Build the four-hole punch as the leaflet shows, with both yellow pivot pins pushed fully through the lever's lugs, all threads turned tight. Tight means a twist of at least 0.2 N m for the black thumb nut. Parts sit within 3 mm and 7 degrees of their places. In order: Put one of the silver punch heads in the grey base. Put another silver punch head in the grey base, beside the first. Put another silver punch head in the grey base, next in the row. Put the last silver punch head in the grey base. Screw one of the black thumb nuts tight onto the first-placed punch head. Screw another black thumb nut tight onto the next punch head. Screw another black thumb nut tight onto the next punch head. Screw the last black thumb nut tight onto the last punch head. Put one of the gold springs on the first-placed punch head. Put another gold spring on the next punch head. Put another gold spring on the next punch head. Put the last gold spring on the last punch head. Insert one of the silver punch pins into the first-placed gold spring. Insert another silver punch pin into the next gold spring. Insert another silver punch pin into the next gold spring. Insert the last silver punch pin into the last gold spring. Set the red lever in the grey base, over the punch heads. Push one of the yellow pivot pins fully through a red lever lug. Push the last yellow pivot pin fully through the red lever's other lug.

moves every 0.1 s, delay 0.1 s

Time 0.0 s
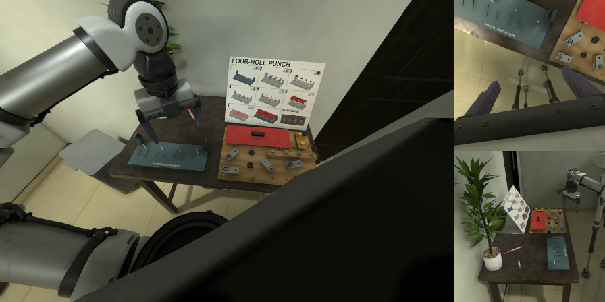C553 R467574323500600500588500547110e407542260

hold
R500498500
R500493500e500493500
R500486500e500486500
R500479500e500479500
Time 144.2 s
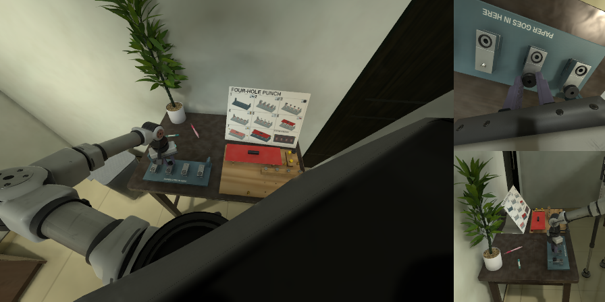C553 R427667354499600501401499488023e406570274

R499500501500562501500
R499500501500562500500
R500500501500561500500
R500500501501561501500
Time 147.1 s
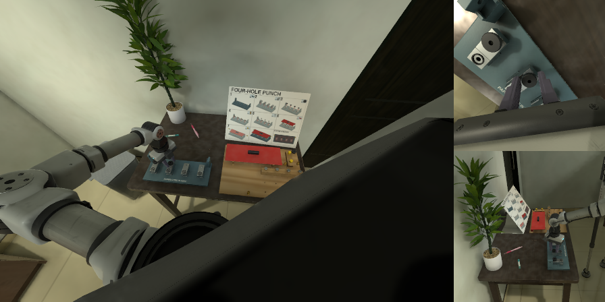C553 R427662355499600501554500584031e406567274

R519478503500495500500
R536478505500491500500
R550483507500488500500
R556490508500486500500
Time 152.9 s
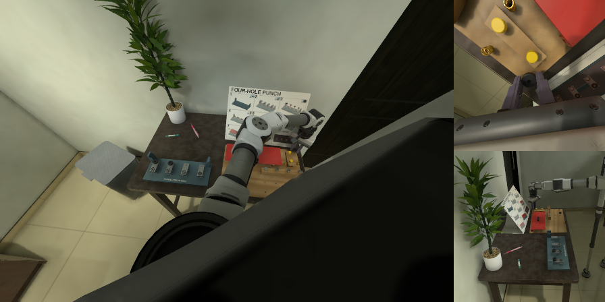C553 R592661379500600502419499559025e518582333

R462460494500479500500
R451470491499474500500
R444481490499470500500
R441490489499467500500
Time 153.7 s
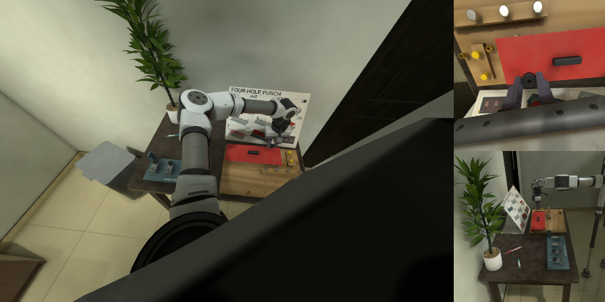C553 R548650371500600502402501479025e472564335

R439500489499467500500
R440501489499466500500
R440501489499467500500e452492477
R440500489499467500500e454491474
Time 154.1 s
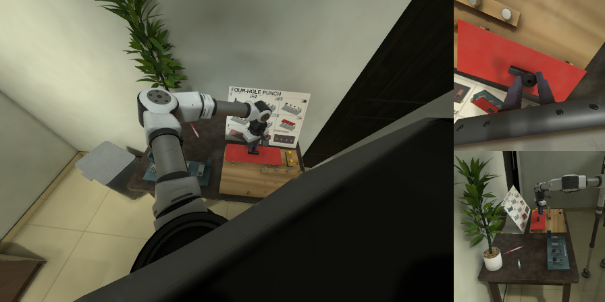C553 R523650367500600501423501437025e451560326

R440499489500467501500e456489471
R440499489500467501500
R441500489500467500500
R440501489499467500500
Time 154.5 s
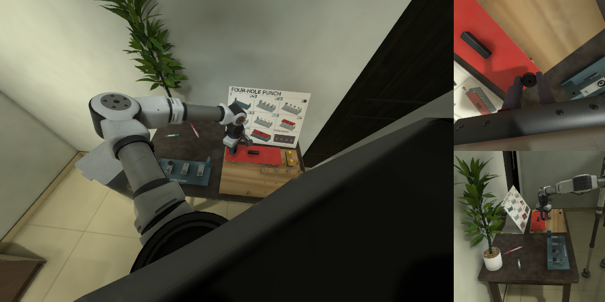C553 R499650362500600501460501408025e434555314

R440501489499467500500
R441500490500467500500
R441500490500467500500
R441500489500467500500
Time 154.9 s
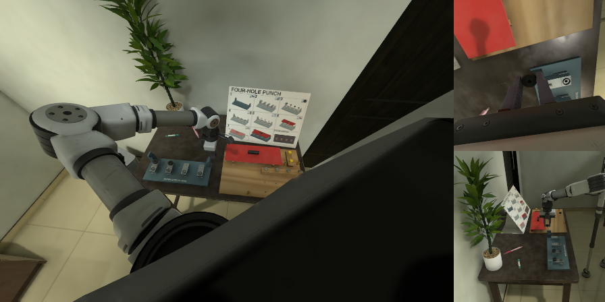C553 R477650358500600501500501400025e421552298

R440501489500467501500
R441503490500468501500
R447510491500471500500
R455517492500475500500
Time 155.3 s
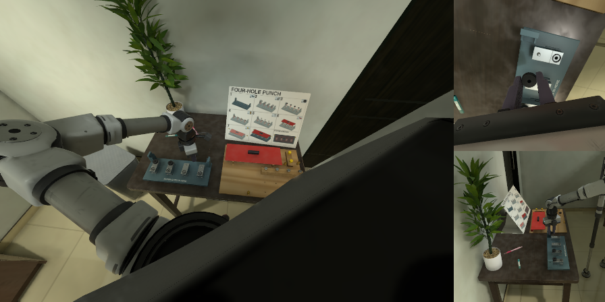C553 R451656353500600501547501412025e413554284

R473521495500485500500
R489520498
R499513500
hold
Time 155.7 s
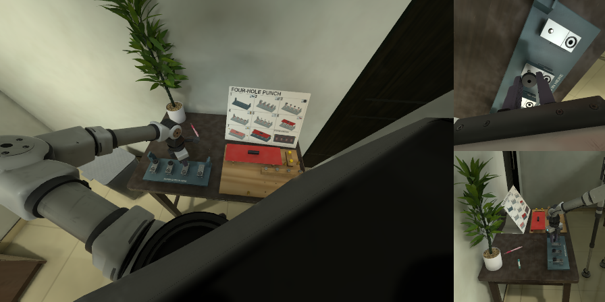C553 R447659352499600501555501416025e411554283

hold
hold
R501501500
R501503500
R501504500
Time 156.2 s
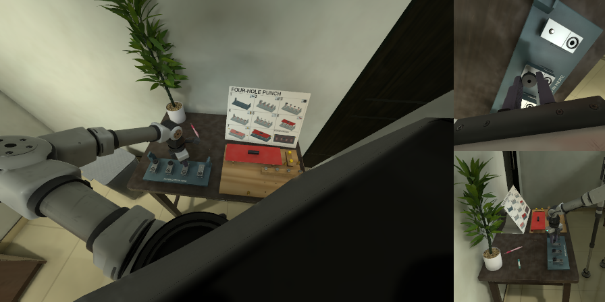C553 R447660352499600501555501416025e411554283

R500505501
R500505501
R500505500
R500503500
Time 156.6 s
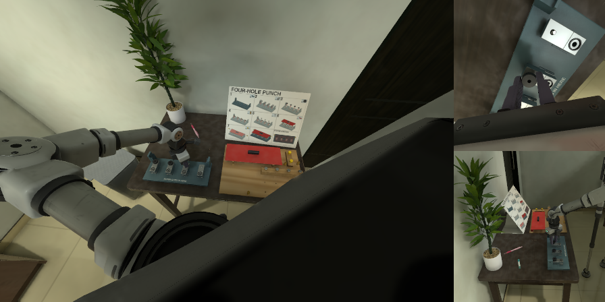C553 R447662352499600501555501416025e411555284

hold
hold
R500500500500516500500
R500500501500534500500
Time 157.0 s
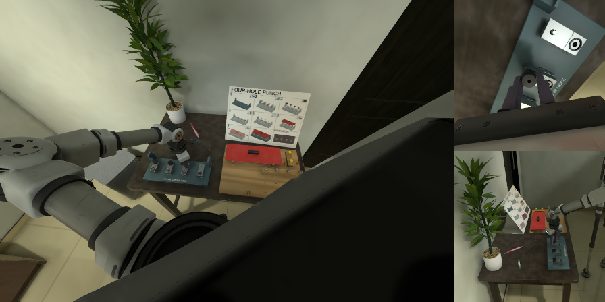C553 R447666352499600501549501413025e411560284

R500500501500550500500
R500500501500558500500
R500500500500562500500
R500500500500563500500
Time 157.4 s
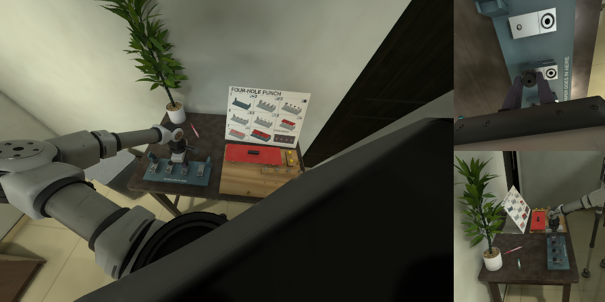C553 R447666352500600501464501407025e410561283

R500500500500564500500
R500500500500564500500
R500500500500563500500
R500500500500563500500
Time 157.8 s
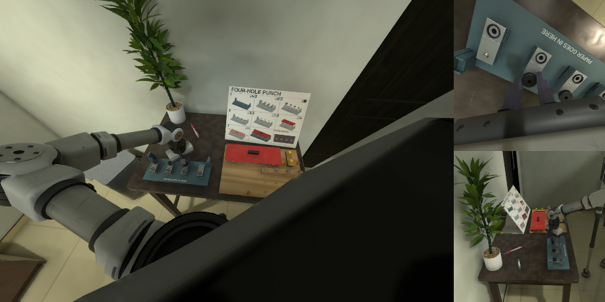C553 R447662353500600501405500469025e410559283

R500499500500564500500
R500500500500564500500
R500500500500564500500
R500500500500563500500
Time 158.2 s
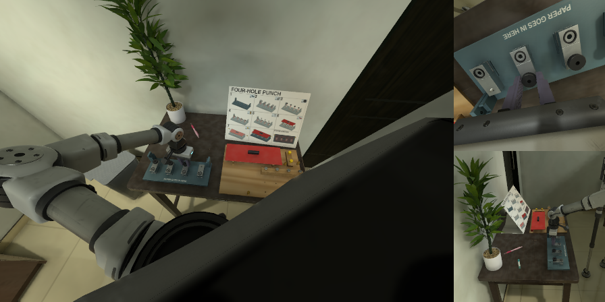C553 R447662353499600500417499555025e410560282

R500500500500563500500
R499500500501564500500
R499499500500564500500
R499499500500564500500
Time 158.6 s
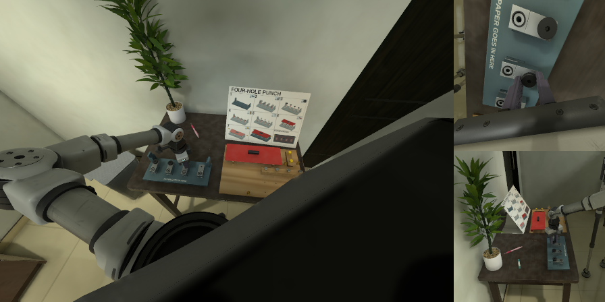C553 R447662352500600500490500600025e409561282

R499499500500563500500
R499499501500564500500
R499499501501564500500
R499499501501564500500
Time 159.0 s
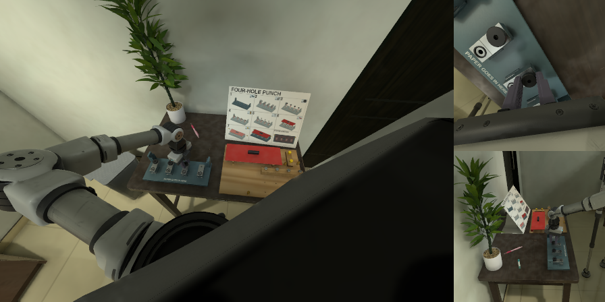C553 R447662352500600500563500577025e409562281

R499499501501563500500
R499499501501562500500
R499499501501555500500
R500499501501545500500
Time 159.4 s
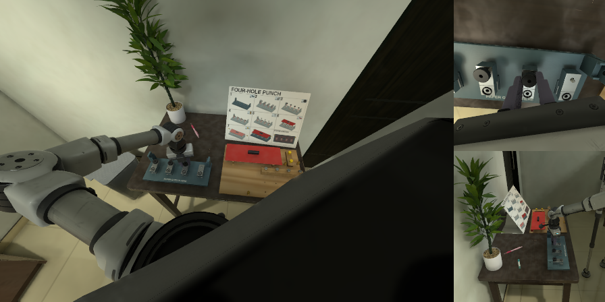C553 R447662352499600500600501496025e409562281

R500499501501527500500
hold
hold
hold
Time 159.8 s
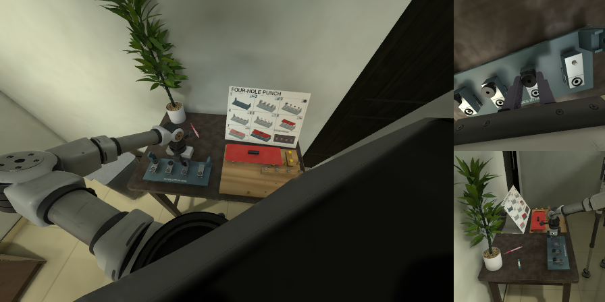C553 R447662352499600501598501480025e409562281

R500499501500500500510
R500499501500500500506
hold
hold
hold
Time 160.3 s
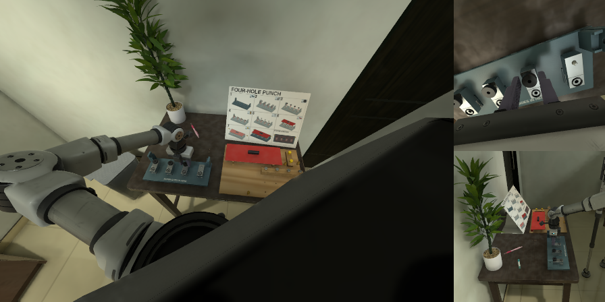C553 R447662353499600501598501479035e409562281

hold
R500501500500491500500
R500501500500475500500
R500500500500459500500
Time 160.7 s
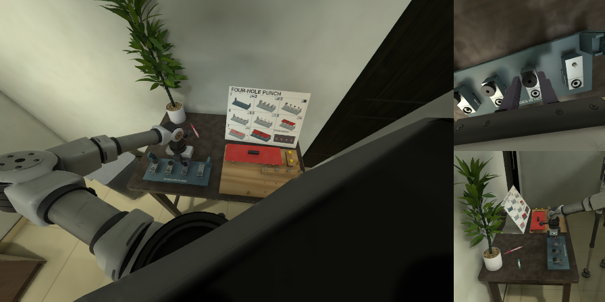C553 R447662353499600501600501494031e409562281

R500500500500446500500
R500500500500439500500
R500500500500437500500
R500500500500437500500
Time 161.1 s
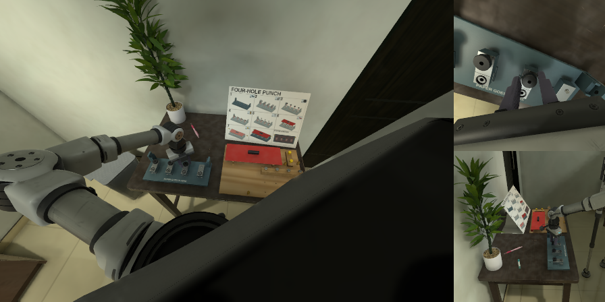C553 R447662353499600501565500576031e409562281

R500500500500436500500
R500500500500436500500
R500500500501436500500
R501500500501437500500
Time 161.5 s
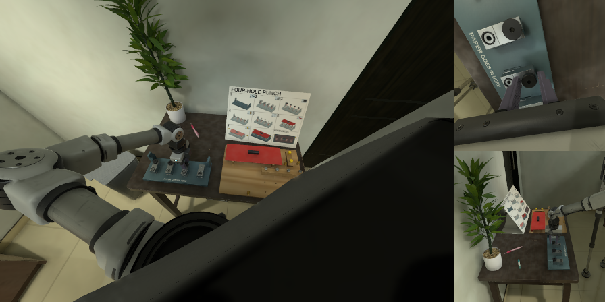C553 R447662353499600501493499600031e410561282

R500500500500437500500
R500500500500437499500
R500500500500436500500
R500500500500436500500
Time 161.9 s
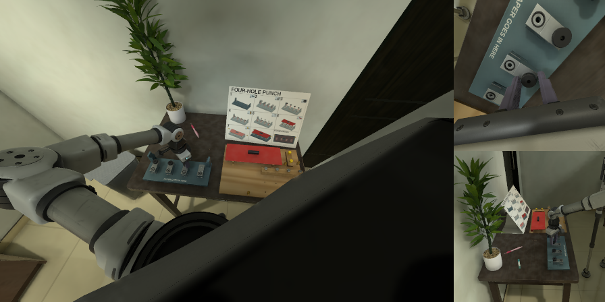C553 R447662353499600501418499557031e410560282

R500500500500436500500
R500500500500436500500
R500500500500437500500
R500500500500437500500
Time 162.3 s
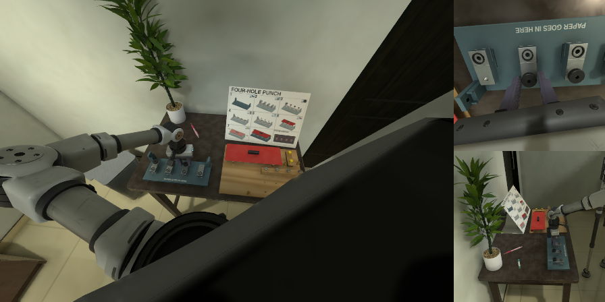C553 R447662353499600501404500472031e410559283

R500500500500436500500
R500500500500436500500
R500500500500437500500
R500500500500437500500
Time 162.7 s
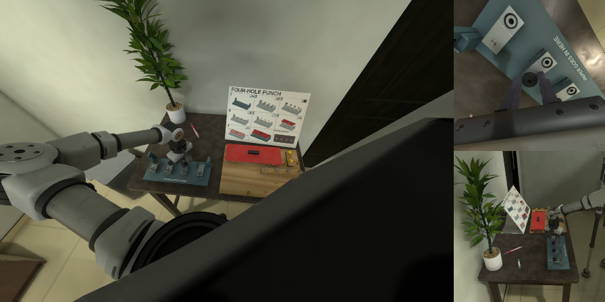C553 R447662353500600501472501404031e411558283

R500500500500436500500
R500500500500441500500
R500500500500449500500
R500500500500464500486
